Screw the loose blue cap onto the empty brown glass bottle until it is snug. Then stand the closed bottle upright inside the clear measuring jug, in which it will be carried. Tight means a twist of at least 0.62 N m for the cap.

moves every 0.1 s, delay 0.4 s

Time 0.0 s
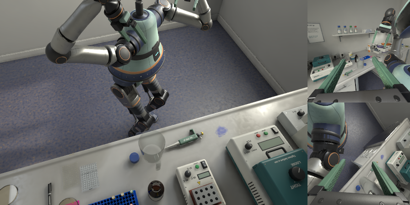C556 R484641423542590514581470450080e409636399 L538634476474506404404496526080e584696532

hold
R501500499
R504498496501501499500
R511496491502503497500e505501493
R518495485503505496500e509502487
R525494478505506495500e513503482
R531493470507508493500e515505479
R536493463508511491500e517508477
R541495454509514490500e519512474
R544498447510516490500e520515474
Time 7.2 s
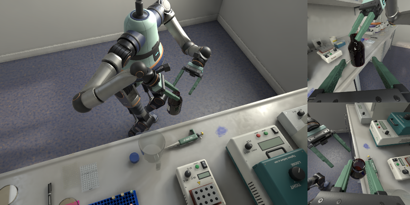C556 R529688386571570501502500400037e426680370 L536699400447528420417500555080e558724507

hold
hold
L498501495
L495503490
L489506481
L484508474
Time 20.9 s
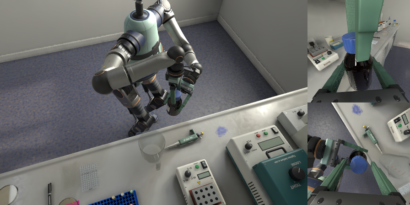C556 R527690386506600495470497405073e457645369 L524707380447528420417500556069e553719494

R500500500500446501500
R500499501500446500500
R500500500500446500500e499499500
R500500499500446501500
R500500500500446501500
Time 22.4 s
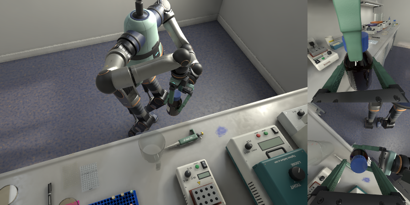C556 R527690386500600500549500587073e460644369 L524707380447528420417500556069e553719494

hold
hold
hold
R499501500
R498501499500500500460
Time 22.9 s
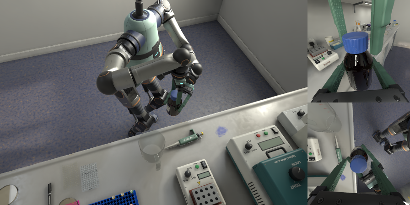C556 R527690386500600500483500599073e460645368 L524707380447528420417500556069e553719494

R498501499500500500460
R499500499500500500460
R500500500500500500460
R500500500500500500460
R500500500500500500490
R500500500500502500490
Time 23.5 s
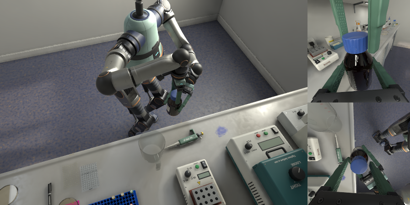C556 R526690386500600500483500599064e460646368 L524707380447528420417500556069e553719494

R500500500500512500490
R500500499500524500500e501500500 L501499500500498500500
R500500499499538500500 L501499500500497500500
R500500500499549500500 L501499500499496500500
R500500500499554500500 L501499501499496500500
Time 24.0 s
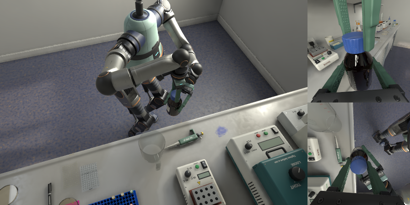C556 R526691386500600500484500599046e460646368 L524707380447528420417500556069e553719494

R500500499499555499500e498496502 L501499501500496500500
R500500498499557499500 L501500501500496500500
R500501498499556500500 L501500501499496500500
R500500498498556500500e498494503 L502499501499496500500
R499500498498556500500 L502499501499496500500
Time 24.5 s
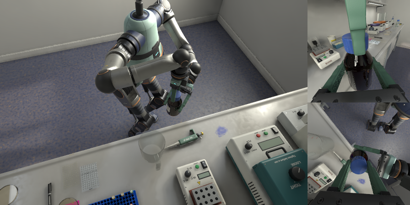C556 R526691386500600501553500585046e459643369 L524707380451528418414499551069e553719495

R499500497498556500500 L502500501500495500500
R499500498498555500500 L503500501500495500500
R499500498498557500500e498493504 L503500502500496500500
R498501498498556501500 L503500502500496500500e503501505
R498501497498555501500 L503500501500495501500e506500505
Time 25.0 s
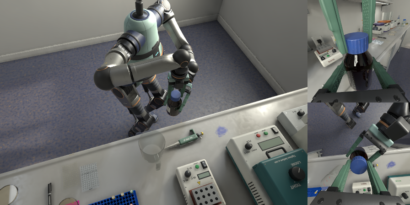C556 R527691386500600501600500508046e458641370 L524707379456529415411500546069e552721496

R498500498497556501500 L504500501500495501500
R498500498498557501500 L504500502500495500500
R498500498498555501500 L505500501500495500500
R497501498498555501500e499489507 L504500501500496501500
R497500498498556501500 L505500501500496501500e500501503
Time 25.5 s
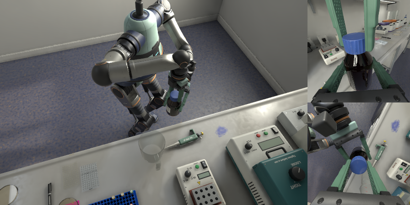C556 R527691386501600502550501413046e457637373 L524707379463529411408500538069e553721497

R497500498498556501500 L505500501500495500500e503500503
R497501499498555501500 L505501501501495500500e504500502
R497501499499555502500 L505501501501495501500e503500502
R498500499499556502500 L505500501501495501500e503499502
R498500499498556501500e502491507 L505500501500495500500e503498502
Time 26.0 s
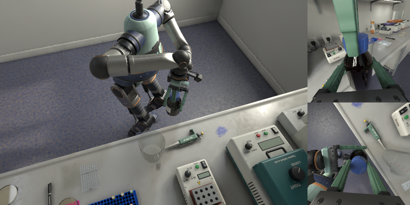C556 R527691386501600502460502408046e456631376 L525706379469528409405500532069e552722497

R497500499498555501500e501498501 L504500501500495500500e503499502
R497501499499556501500e501500500 L504501500501495500500e502499501
R498501499499555501500e501500500 L504501500501496500500e502499500
R499500499499546501500 L504501501500496500500e500501500
R499500499499536501500 L505500500500494500500
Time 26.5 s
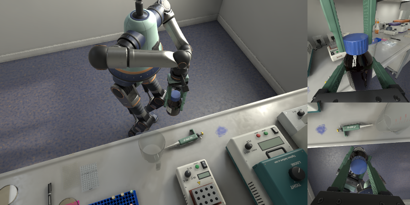C556 R527691386501600501400501497046e456626381 L525706379477528407403500524069e553722498

R499500500500522500500
hold
L502500499501498500490
L502501499501498501490
L502500499500498501490
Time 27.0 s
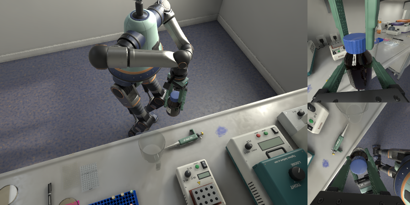C556 R527692385500600499431501572046e456625382 L526707379480528406402500520069e554722498

hold
hold
R500500502501514500500 L503501499501495500500
R499500502501525500500e500495504 L504501499501492500500e495502498
R500499502500521500500 L504500499
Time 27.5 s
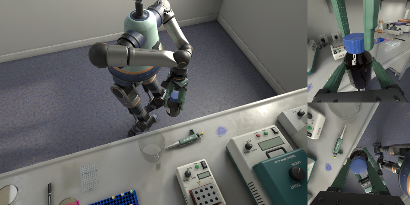C556 R526692385500600499436501577045e456624383 L526707379482528406402500519067e554722498

R499500501500511500500
R499500501 L505501499500495501500
hold
hold
L505501499501495501513
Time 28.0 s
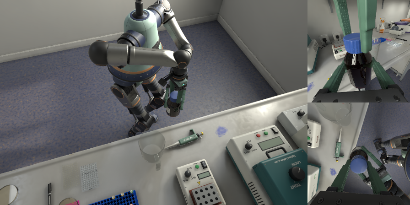C556 R527691386500600500452500588046e456623384 L526706379484528405401501517067e554721498

hold
hold
hold
L500500501
L500499505
L501497512
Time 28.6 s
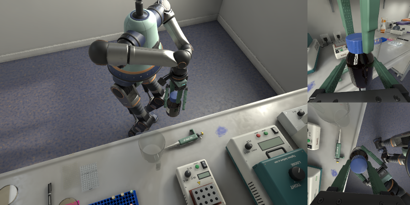C556 R526692386500600500456500590046e456623384 L527707379486529405401500515080e554722498

L503494522
L504491530
L504490534
R500498500 L503490532
R499492499 L502493524
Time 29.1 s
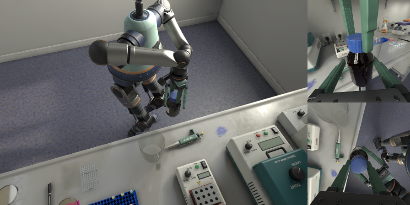C556 R526692386500600500457500590046e456623384 L527706382488529405401500512080e553723499

R498484496 L502495516
R492475488500498499500 L501498508
R486469478499496499500
R480470469498492499500
R476475463496487499500e477513492
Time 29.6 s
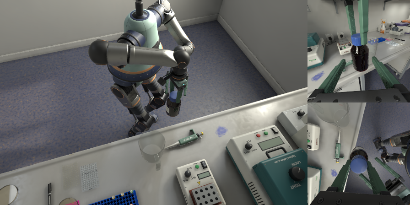C556 R526691386500600500457500590046e456622384 L529701397488529405401500512080e558726509

R474481460496485499500e476518489
R473486459496485499500
R472491457495485499500
R472496458495485499500
R473500459496485500500
